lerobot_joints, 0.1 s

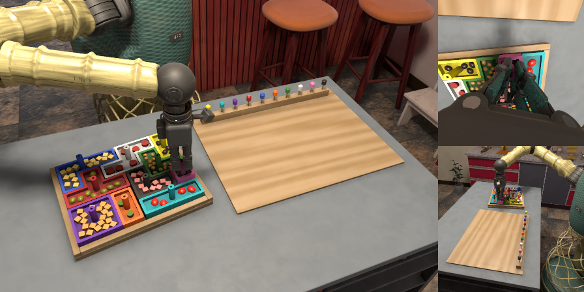R joints 129 66 51 117 -78 -81 -5, 630 -373 90, 0 1 -100, 77 -64 0, 9. Torso joints 558. Base. Camera 1127 -778 748, -49 53 -69, 73 69 2
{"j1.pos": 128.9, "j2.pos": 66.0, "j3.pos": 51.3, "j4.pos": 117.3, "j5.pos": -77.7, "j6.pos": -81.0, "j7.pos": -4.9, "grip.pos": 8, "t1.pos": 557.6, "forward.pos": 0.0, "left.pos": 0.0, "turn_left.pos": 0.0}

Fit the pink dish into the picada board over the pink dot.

{"j1.pos": 128.7, "j2.pos": 66.1, "j3.pos": 51.0, "j4.pos": 117.5, "j5.pos": -78.0, "j6.pos": -80.6, "j7.pos": -4.8, "grip.pos": 5, "t1.pos": 557.7, "forward.pos": 0.0, "left.pos": 0.0, "turn_left.pos": 0.0}
